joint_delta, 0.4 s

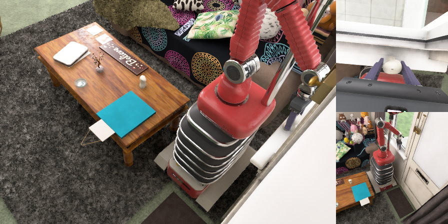R joints -87 -14 143 0 43 0, 37 319 927, 1 14 -99, 100 -5 0, 62. Camera 955 357 1871, -47 -38 -80, -70 71 7

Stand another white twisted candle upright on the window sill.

R518373480501645491500
